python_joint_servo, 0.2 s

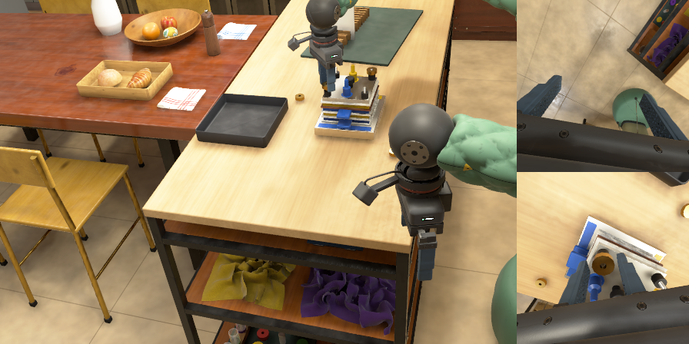R joints 113 44 -104 104 -74 88 38, 764 -195 148, 0 0 -100, 33 -95 0, 39. L joints 142 69 -126 98 108 -100 25, 692 559 262, 0 0 -100, 0 -100 0, 110. Torso joints 462. Base. Camera 859 1207 927, 8 -80 -60, -99 0 -13
right.servo_j([1.972, 0.777, -1.817, 1.809, -1.294, 1.540, 0.661])
right.gripper.move(0.039)
left.servo_j([2.478, 1.200, -2.207, 1.716, 1.893, -1.746, 0.445])
left.gripper.move(0.110)
torso.move(0.462)
base.move(0.000, 0.000, 0.000)

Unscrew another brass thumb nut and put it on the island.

right.servo_j([1.972, 0.775, -1.817, 1.807, -1.294, 1.539, 0.660])
right.gripper.move(0.000)
